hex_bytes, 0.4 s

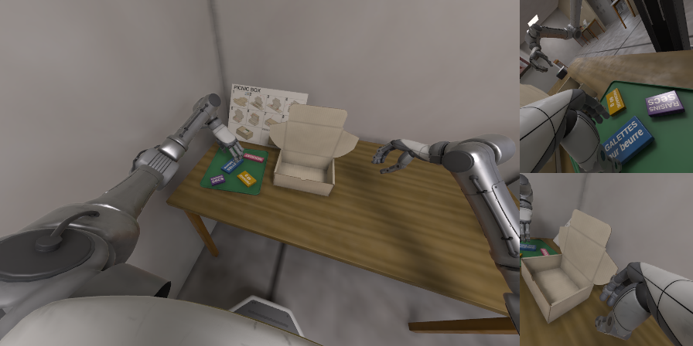R 429 438 437, -28 95 12, -16 -17 97, 26, tips 15 29 134, 25 71 136, 6 72 136, -11 73 131. L -144 562 631, 8 99 10, -79 0 61, 71, tips 11 -7 134, 25 -94 135, 6 -95 135, -12 -96 131. Base. Head 17 47. Camera 1440, 0 74 67, 100 0 0

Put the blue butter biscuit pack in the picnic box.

800800800800800800BFD8008008008008008008008008008008008007F97F38708098017EA507800800800800800800800800800800800800800800800800800
